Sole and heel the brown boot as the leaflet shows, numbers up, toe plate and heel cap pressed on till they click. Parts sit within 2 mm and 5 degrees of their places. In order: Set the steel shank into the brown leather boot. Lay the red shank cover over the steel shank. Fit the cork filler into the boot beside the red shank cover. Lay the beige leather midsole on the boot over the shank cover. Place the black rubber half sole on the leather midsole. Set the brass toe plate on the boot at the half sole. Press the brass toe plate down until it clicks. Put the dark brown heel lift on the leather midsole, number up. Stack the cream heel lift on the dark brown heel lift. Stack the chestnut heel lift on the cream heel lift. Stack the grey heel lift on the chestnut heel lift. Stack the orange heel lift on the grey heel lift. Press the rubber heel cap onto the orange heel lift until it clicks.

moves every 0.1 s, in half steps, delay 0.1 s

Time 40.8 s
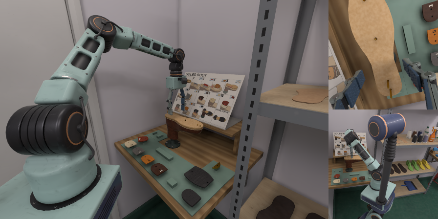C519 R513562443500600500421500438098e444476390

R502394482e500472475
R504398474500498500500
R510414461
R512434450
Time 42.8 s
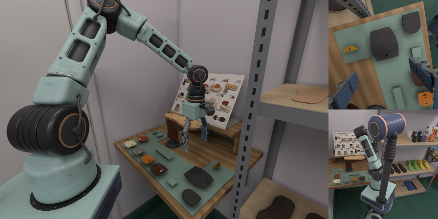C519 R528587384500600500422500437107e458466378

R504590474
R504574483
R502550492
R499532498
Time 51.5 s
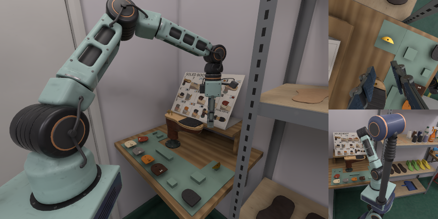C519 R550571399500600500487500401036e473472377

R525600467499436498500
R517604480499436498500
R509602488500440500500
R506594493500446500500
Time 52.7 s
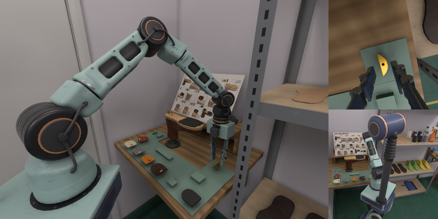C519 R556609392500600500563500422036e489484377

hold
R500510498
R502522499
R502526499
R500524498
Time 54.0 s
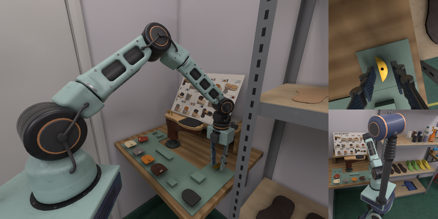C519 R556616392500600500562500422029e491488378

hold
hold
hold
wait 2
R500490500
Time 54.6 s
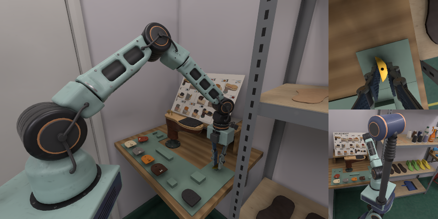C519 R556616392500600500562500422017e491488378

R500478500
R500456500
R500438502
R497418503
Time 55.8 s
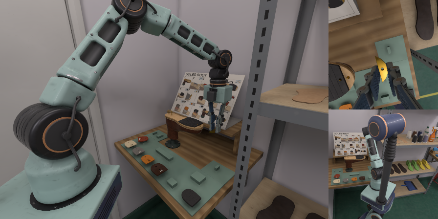C519 R549568399501600500562500422017e472465370

R454474554500498502500
R459500550
R469520536
R483526520
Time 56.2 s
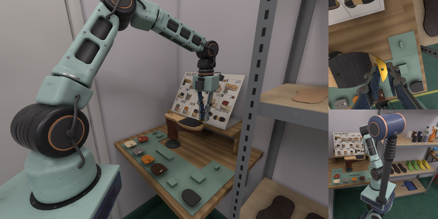C519 R540565410500600500563500422017e466465373

R494522507
R500512500
R500504500
hold
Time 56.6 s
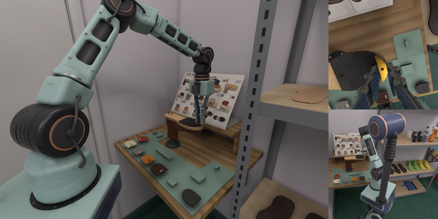C519 R538568411500600500563500422017e467466374

hold
R502502500
R502506500
R502510500
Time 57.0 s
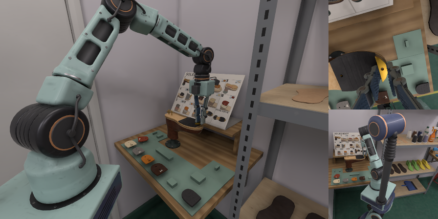C519 R538569411500600500563500422017e467466374

R500512500
R500512500
R500512500
hold
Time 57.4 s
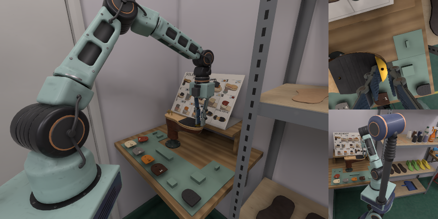C519 R539571411500600500563500422017e467467375

hold
hold
R500500500500500498510
R500500500500500498508
hold
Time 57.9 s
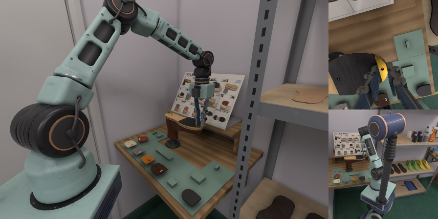C519 R539572411500600500563500422018e467467375

hold
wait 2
R500496500
R500492500500500500475
R503492497
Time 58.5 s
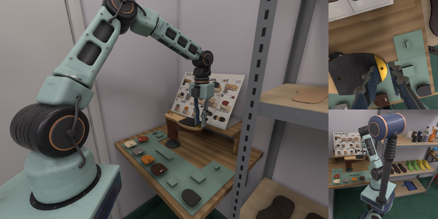C519 R539571411501600500563500422025e467466374

R505494495
hold
R500500498
R500506498
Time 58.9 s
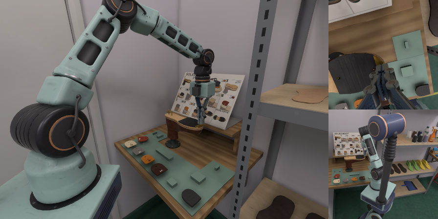C519 R539570411501600500563500422000e467466374

R500510498
R500512500
R500508500
R500504500
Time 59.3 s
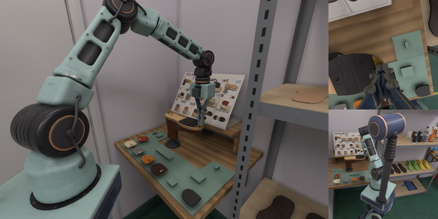C519 R539572410500600500563500422000e468467374

hold
hold
R500508500
R500512500
R500518500
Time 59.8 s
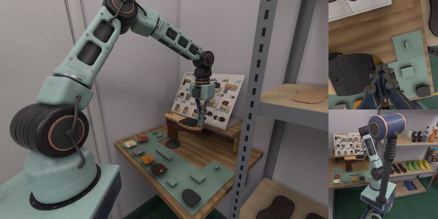C519 R539572410501600500563500422000e468467374

R500522500
R500524500
R500528500
R500530500
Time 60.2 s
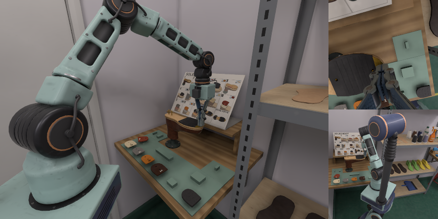C519 R539572410501600501563500422000e468467374

hold
hold
R500522500
R500516500
R500508500
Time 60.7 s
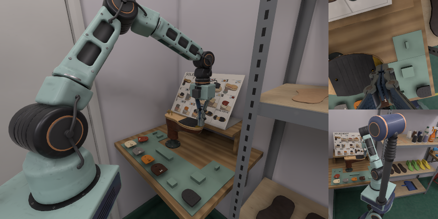C519 R539572410500600501563501422000e468467374

R500500500
R498490500
R494480499500502500540
R481468493500512500540
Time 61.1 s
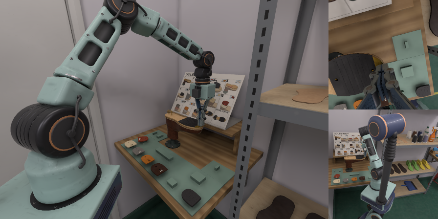C519 R539572410500600500563500422000e467466374

R466466488500526500540
R443478480500538500540
R422494473500546500540
R409510467500552500540
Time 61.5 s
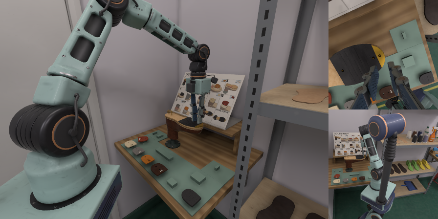C519 R532566408500600500548500412030e460461370

R405520466500556500537
R407530467500556502500e444476470
R411538468501556502500e451482473
R417548469500556502500
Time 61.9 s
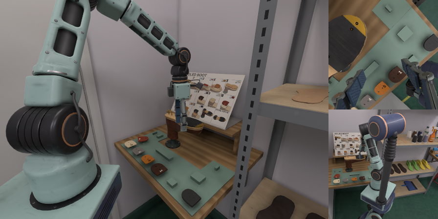C519 R509571399501600500504500400081e445453360

R421558470500556502500
R432570477500556500500
R441580479500556500500
R455590483500556502500
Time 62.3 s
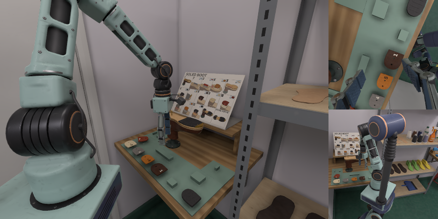C519 R493585393501600500462500407081e439453362

R468594488501554502500
R480588491502548500500
R489572495500538500500
R494548499500526500500
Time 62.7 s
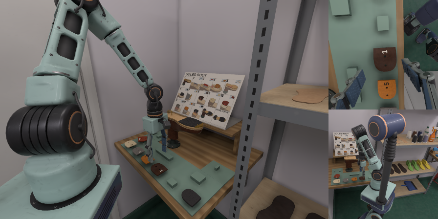C519 R486604390500600500430500428081e441462376

R500530500502516500500
R500514498502508500500
hold
R500498502500500500500
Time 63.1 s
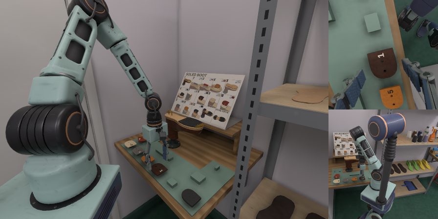C519 R486610390500600500423500437082e444464379

hold
R500500500
R500502500
R500510498
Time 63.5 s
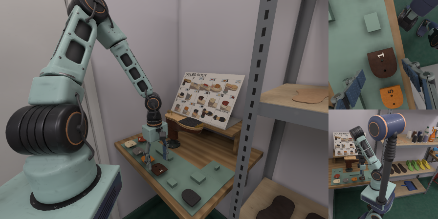C519 R486610390500600500423500437081e443464379

R501520496
R501526496
R500524498500502500500
R500518500
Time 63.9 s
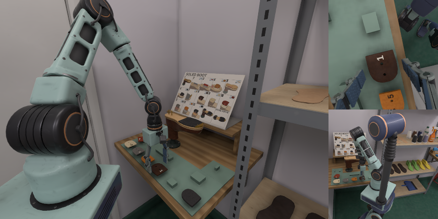C519 R486614389500600500422500437081e447467381

R500512502
hold
hold
R500500500500500500474
hold
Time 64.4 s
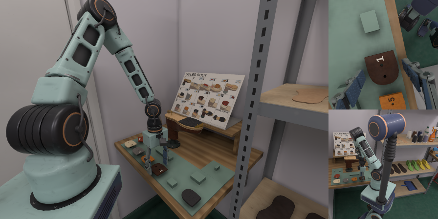C519 R486616390500600500422500437082e448468382

hold
hold
hold
hold
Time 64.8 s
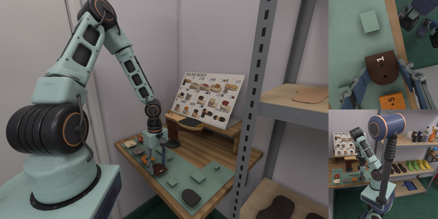C519 R486616390500600500422500437063e448468382

R500500500500500500491
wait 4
R500490500
R500476500
R501456506
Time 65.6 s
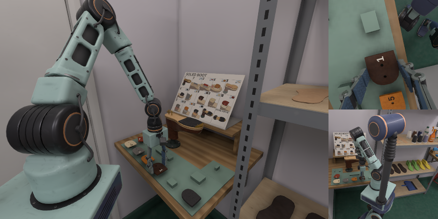C519 R486614390500600500422500437063e446466381

R503436513
R508420527
R513412540500500500500
R514414551
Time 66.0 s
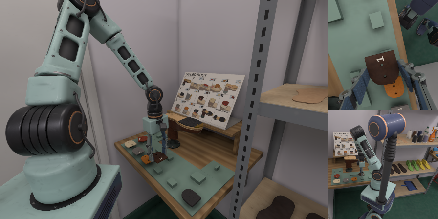C519 R488597395500600500422500437063e437460373

R518418560
R520424569
R523430574
R524436580e490516522
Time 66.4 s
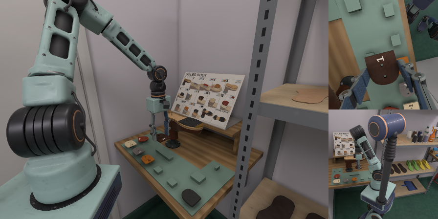C519 R492580409500600500422500437063e432459371

R523440582
R524444586
R526446587
R526450589
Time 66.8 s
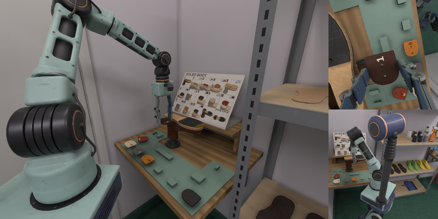C519 R497567427500600499422500437063e433464378

R526454589
R526464587
R525474582
R520494569502502500500
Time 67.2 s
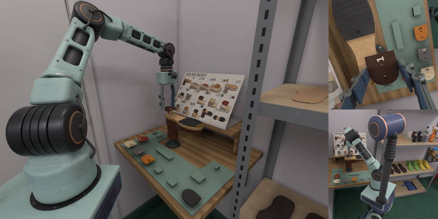C519 R502560444500600499422499437063e438470386

R514512553
R509522531
R503522513
R501512502
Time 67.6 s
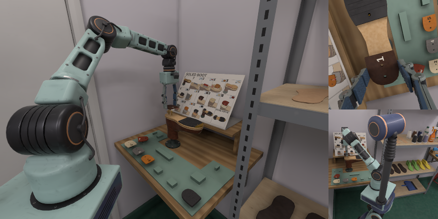C519 R505562454500600499421499438063e444478393

hold
hold
hold
R499502498500498500500
R499506498
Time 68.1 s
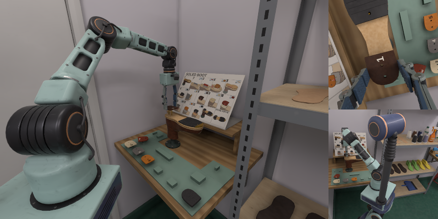C519 R505563454500600500422500438063e444479393

R500512498500498500500
R500518498
R500524498
R500526500
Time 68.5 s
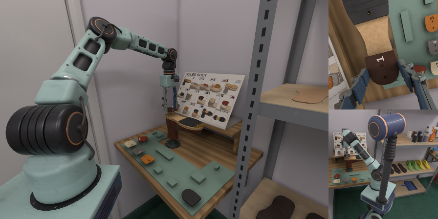C519 R505567453500600500422500437063e444479393

R500526500
R500526500
R500522500
R500516500
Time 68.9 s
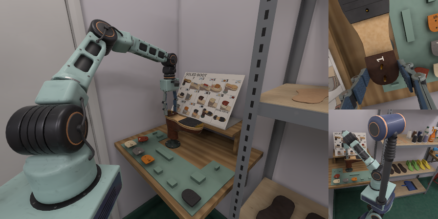C519 R505572453500600500422500437063e444481395

hold
R500502500
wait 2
R500500500500500500510
R500500500500500500508
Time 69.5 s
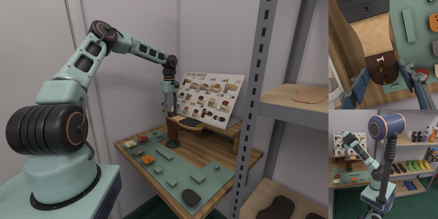C519 R505573453500600500422500437063e444481395

hold
hold
hold
hold
R500488500
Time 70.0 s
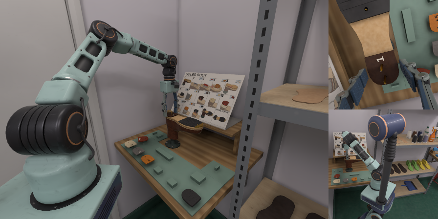C519 R505573453500600500422500437071e444481395

R498474500e492496498
R492452500
R484438500
R472438497
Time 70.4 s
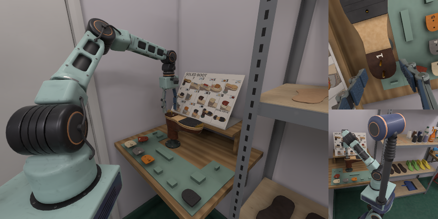C519 R504566454500600500422500437071e442480394

R458454496
R435482496
R421510495
R411534494
